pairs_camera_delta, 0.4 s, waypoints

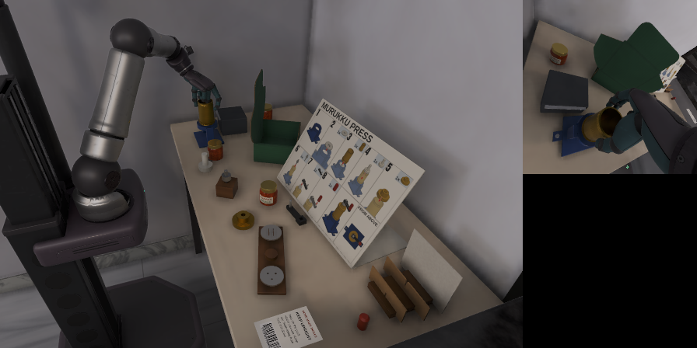R -206 -260 1336, -1 81 59, 97 16 -21, 63, tips 15 6 125, 24 84 126, 6 85 126, -9 40 62, -21 40 55. Base. Camera 731, 1 -81 -59

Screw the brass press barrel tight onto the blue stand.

position x=-2 y=-1 z=+2 rotation rx=+0.6 ry=-48.2 rz=-35.2 grip=-2 thumb thumb_x=+0 thumb_y=+3 thumb_z=+0 index index_x=+0 index_y=-1 index_z=+0 middle middle_x=+0 middle_y=-2 middle_z=+0 ring ring_x=-1 ring_y=+1 ring_z=+3 little little_x=+1 little_y=-1 little_z=+4 | base forward=+0 left=+0 turn_left=+0.0
